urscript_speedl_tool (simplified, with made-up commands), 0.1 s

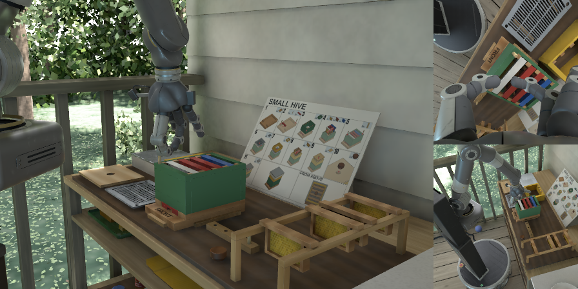R -109 263 1060, 2 100 10, 31 -10 95, 19, tips 0 -23 158, 30 125 157, 0 20 160, -30 124 157. Base. Camera 445, 0 23 97, 100 0 0

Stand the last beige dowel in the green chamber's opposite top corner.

speedl(in_tool([-0.206, -0.096, 0.029, 0.02, -0.04, 0.39]), a=5)
rq_move(222)
set_thumb([0.000, 0.000, 0.000])
set_index([0.000, 0.000, 0.000])
set_middle([0.000, 0.000, 0.000])
set_ring([0.000, 0.000, 0.000])
set_base([0.000, 0.000, 0.00])
